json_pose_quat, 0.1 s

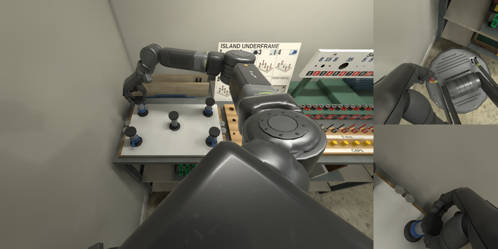R 539 -241 948, 0 0 -100, 62 78 -1, 38, tips 14 19 124, 24 72 126, 6 72 125, -9 41 63, -21 40 58. L 101 145 789, -61 -35 -71, -75 -2 66, 96, tips 15 12 123, 21 -106 124, 4 -106 125, -13 -107 122, -28 -104 102. Base. Head -46 54. Camera 47 -54 1418, 40 -42 -81, -72 -69 1
{"right": {"position": [0.539, -0.241, 0.948], "rotation": [0.001, -0.328, -0.945, 0.002], "gripper": 0.038, "thumb": [0.014, 0.019, 0.124], "index": [0.024, 0.072, 0.126], "middle": [0.006, 0.072, 0.125], "ring": [-0.009, 0.041, 0.063], "little": [-0.021, 0.040, 0.058]}, "left": {"position": [0.101, 0.145, 0.789], "rotation": [0.359, 0.704, -0.599, -0.126], "gripper": 0.096, "thumb": [0.015, 0.012, 0.123], "index": [0.021, -0.106, 0.124], "middle": [0.004, -0.106, 0.125], "ring": [-0.013, -0.107, 0.122], "little": [-0.028, -0.104, 0.102]}, "base": [0.000, 0.000, 0.000], "head": [-0.803, 0.942]}

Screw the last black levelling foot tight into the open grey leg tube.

{"right": {"position": [0.539, -0.241, 0.949], "rotation": [-0.001, -0.502, -0.865, -0.002], "gripper": 0.023, "thumb": [0.016, 0.033, 0.121], "index": [0.023, 0.065, 0.124], "middle": [0.006, 0.065, 0.123], "ring": [-0.010, 0.041, 0.060], "little": [-0.021, 0.040, 0.056]}, "left": {"rotation": [0.360, 0.704, -0.600, -0.125]}, "head": [-0.801, 0.939]}
